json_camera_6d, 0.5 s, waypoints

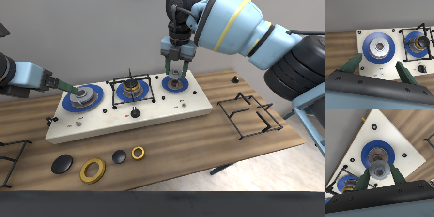R 52 -139 475, -1 63 78, 91 33 -25, 54. L -318 -57 360, 4 14 99, 100 8 -5, 96. Base. Head 0 52. Camera 420, 0 -62 -79
{"right": {"position": [0.052, -0.139, 0.475], "rotation": [0.415, -0.706, 0.573, 0.910, 0.328, -0.255], "gripper": 0.054}, "left": {"position": [-0.318, -0.057, 0.360], "rotation": [0.084, -0.987, 0.138, 0.996, 0.077, -0.050], "gripper": 0.096}, "base": [0.000, 0.000, 0.000], "head": [0.002, 0.908]}

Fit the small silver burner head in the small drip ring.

{"right": {"position": [0.055, -0.136, 0.503], "rotation": [0.532, -0.655, 0.536, 0.847, 0.419, -0.328], "gripper": 0.042}, "left": {"position": [-0.318, -0.057, 0.360], "rotation": [0.084, -0.987, 0.138, 0.996, 0.077, -0.050], "gripper": 0.096}, "base": [0.000, 0.000, 0.000], "head": [0.005, 0.908]}
